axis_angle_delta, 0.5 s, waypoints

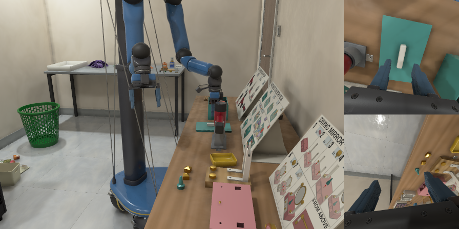R 325 -527 1011, 27 -34 -90, 76 65 -2, 94. L 449 -35 849, 0 0 -100, -35 94 0, 45. Base. Camera 925 -1471 1336, -43 85 -31, 89 45 -1

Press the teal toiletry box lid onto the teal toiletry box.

right position: 0.0 0.0 0.0
left position: -0.1 -0.1 -6.4; rotation: -0.16 0.99 0.02 0.3
base: 0.0 0.0 0.0
